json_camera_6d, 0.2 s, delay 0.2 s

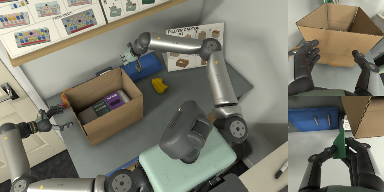R -94 -215 1306, -33 11 94, -83 44 -35, 0, tips 0 -6 143, 23 17 145, 0 8 147, -23 2 145. L -410 108 1167, 74 -26 62, 60 66 -45, 89, tips 0 54 145, 23 -53 147, 0 -53 146, -23 -53 147. Camera 1258, 1 -56 -83
{"right": {"position": [-0.094, -0.215, 1.306], "rotation": [0.448, 0.892, 0.057, -0.830, 0.438, -0.345], "gripper": 0.000, "thumb": [0.000, -0.006, 0.143], "index": [0.023, 0.017, 0.145], "middle": [0.000, 0.008, 0.147], "ring": [-0.023, 0.002, 0.145]}, "left": {"position": [-0.410, 0.108, 1.167], "rotation": [0.298, -0.705, -0.643, 0.604, 0.661, -0.446], "gripper": 0.089, "thumb": [0.000, 0.054, 0.145], "index": [0.023, -0.053, 0.147], "middle": [0.000, -0.053, 0.146], "ring": [-0.023, -0.053, 0.147]}}

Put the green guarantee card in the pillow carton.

{"right": {"position": [-0.159, -0.152, 1.223], "rotation": [0.428, 0.902, -0.054, -0.826, 0.366, -0.429], "gripper": 0.000, "thumb": [0.000, 0.008, 0.136], "index": [0.023, 0.014, 0.144], "middle": [0.000, -0.009, 0.138], "ring": [-0.023, -0.009, 0.139]}, "left": {"position": [-0.410, 0.108, 1.167], "rotation": [0.298, -0.706, -0.643, 0.604, 0.661, -0.446], "gripper": 0.090, "thumb": [0.000, 0.054, 0.145], "index": [0.023, -0.054, 0.146], "middle": [0.000, -0.053, 0.146], "ring": [-0.023, -0.053, 0.147]}}
